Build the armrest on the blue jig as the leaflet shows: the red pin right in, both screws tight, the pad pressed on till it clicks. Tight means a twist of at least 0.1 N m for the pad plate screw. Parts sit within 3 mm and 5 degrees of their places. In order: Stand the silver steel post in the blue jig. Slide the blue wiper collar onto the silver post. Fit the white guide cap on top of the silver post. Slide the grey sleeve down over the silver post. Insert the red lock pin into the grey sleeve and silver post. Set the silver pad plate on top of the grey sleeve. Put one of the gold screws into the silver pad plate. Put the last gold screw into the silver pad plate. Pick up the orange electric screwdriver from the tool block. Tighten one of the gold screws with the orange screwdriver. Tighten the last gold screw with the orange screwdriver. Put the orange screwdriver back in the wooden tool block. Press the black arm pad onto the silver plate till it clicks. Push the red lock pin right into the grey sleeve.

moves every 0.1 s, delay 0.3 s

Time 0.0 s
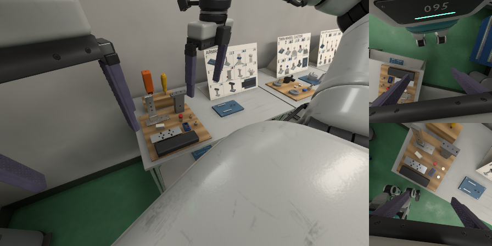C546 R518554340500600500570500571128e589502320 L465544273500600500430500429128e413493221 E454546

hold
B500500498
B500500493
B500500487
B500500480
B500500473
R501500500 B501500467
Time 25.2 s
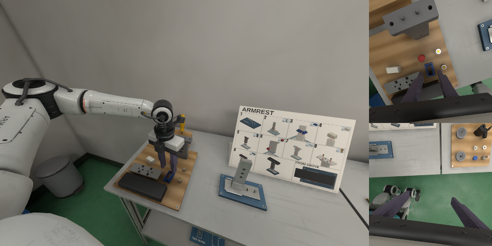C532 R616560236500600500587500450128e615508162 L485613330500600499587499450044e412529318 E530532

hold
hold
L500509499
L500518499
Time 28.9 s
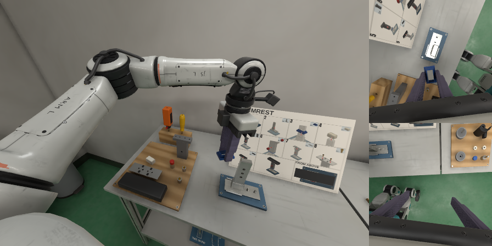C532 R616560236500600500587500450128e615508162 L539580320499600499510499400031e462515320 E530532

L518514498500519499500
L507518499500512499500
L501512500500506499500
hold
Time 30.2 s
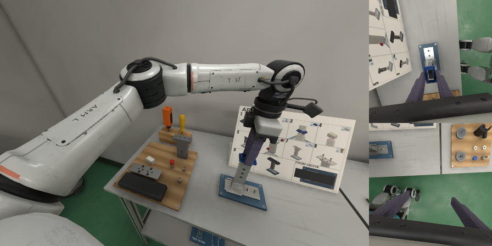C532 R616560236500600500587500450128e615508162 L554583317499600500468500405031e480519315 E530532

L500517501
L500520500500501500500
L500528500
L500533500
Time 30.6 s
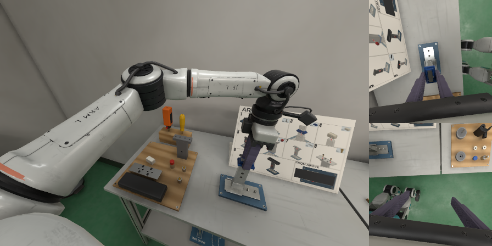C532 R616560236500600500587500450128e615508162 L554589317499600500468500405031e479521316 E530532

L500535500
L500533500
L500525500
L500517500
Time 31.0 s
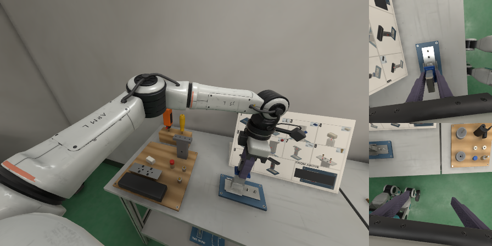C532 R616561236500600500587500450128e615508162 L554602317499600500467500406031e480526317 E530532

L500512500
L500509500
L500505500
hold
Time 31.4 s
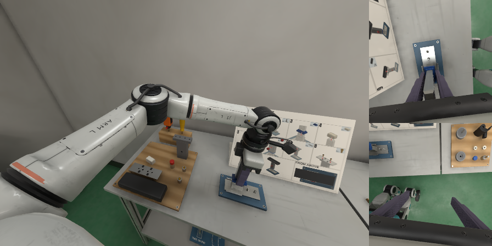C532 R616561236500600500587500450128e615508162 L554612317499600500467500406031e480532318 E530532

hold
L500500500
hold
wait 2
L500500500500500500516
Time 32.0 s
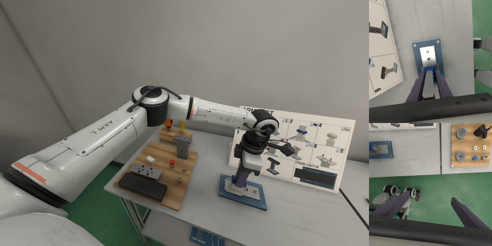C532 R616561236500600500587500450128e615508162 L554613317499600500467500406031e480533318 E530532

hold
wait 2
L500497500
L500488500
L500479500
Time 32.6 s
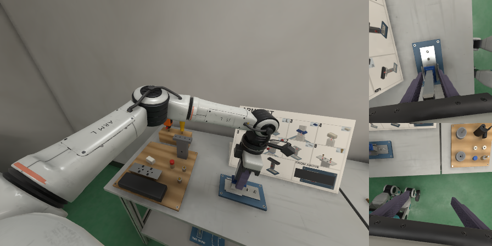C532 R616560236500600500587500450128e615508162 L554613317499600500467500406047e480533318 E530532

L500474500
L500473500
L500473500
L500473500
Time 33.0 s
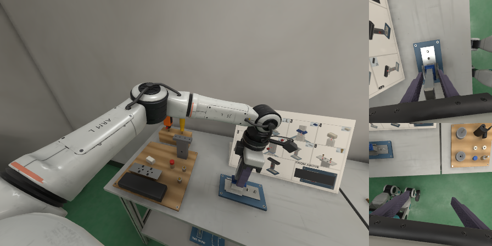C532 R616560236500600500587500450128e615508162 L554608317500600500467500406047e480531318 E530532

L500472500
L500472500
L501473499
L499473500500500500493
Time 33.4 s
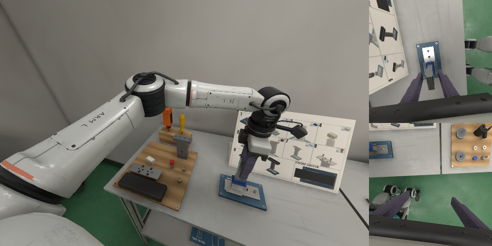C532 R616561236500600500587500450128e615508162 L554596317500600500467500406047e479525317 E530532

L495473502500501501500
L486480506500502501500
L470498511500503500500
L457511516500503500500
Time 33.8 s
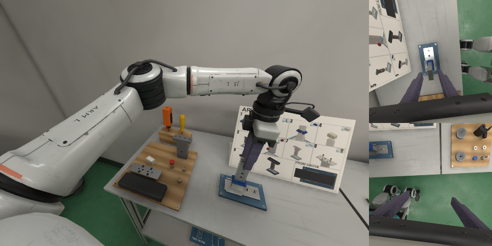C532 R616561236500600500587500450128e615508162 L554584317500600500467500406047e479519315 E530532

L453516517499503500500
L454516516499503500500e453506512
L453516517500503500500e454506508
L453515517500504501500e455508505
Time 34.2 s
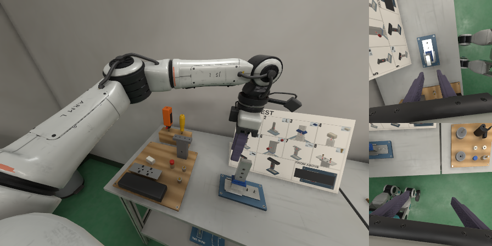C532 R616561236500600500587500450128e615508162 L542581322499600501463501407040e467518320 E530532

L453515517499504501500
L454516517499503501500
L453516516500503501500
L453515516500503500500
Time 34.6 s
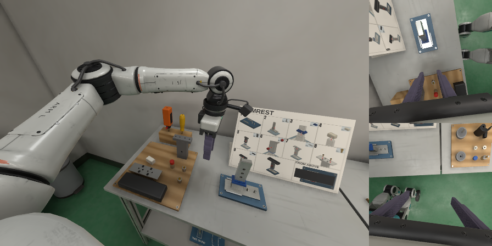C532 R616561236500600500587500450128e615508162 L521588330500600501458501409040e446521324 E530532

L454516517500503500500
L454516517500503501500
L453516517500504501500e465508487
L453515517500504501500
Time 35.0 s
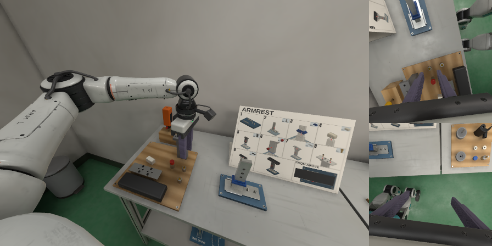C532 R616561236500600500587500450128e615508162 L500595337500600500454500411040e426527323 E530532

L454515517500503500500
L455516516500503500500
L457517516500503501500
L464519513500503501500
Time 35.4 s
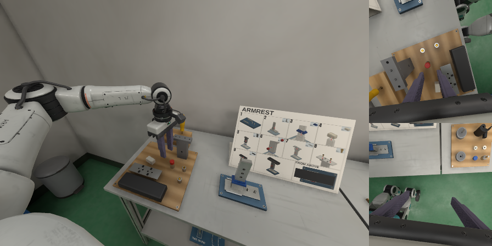C532 R616561236500600500587500450128e615508162 L480602345500600500449500414040e410532317 E530532

L479520508
L491517503500501500500
L497509501
hold
